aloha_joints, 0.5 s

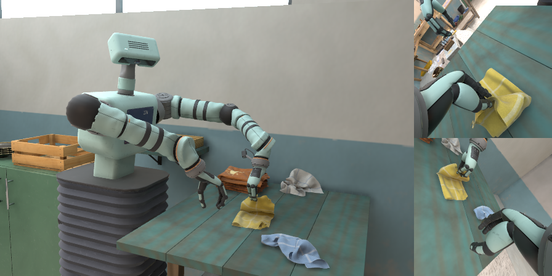R joints 87 79 -94 115 78 -39 45, 499 -219 933, 0 0 -100, 83 55 0, 31, tips 13 18 105, 18 61 105, 3 61 106. L joints 89 34 -88 66 130 -68 -30, 555 55 883, 0 27 -96, 2 96 27, 0, tips 11 -28 105, 19 -40 105, 3 -41 105. Torso joints 250. Base. Camera 919 -1264 1324, -38 91 -16, 92 39 3
[1.553, 0.590, -1.539, 1.144, 2.277, -1.195, -0.523, 0.00, 0.011, -0.028, 0.105, 0.019, -0.040, 0.105, 0.003, -0.041, 0.105, 1.512, 1.374, -1.633, 2.009, 1.365, -0.676, 0.788, 0.38, 0.013, 0.018, 0.105, 0.018, 0.061, 0.105, 0.003, 0.061, 0.106, 0.250, 0.000, 0.000, 0.000]

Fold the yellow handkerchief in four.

[1.559, 0.447, -1.572, 1.018, 2.235, -1.207, -0.482, 0.00, 0.013, -0.041, 0.101, 0.017, -0.034, 0.102, 0.003, -0.038, 0.104, 1.511, 1.374, -1.633, 2.009, 1.366, -0.675, 0.787, 0.38, 0.013, 0.017, 0.104, 0.018, 0.061, 0.105, 0.003, 0.061, 0.106, 0.250, 0.000, 0.000, 0.000]
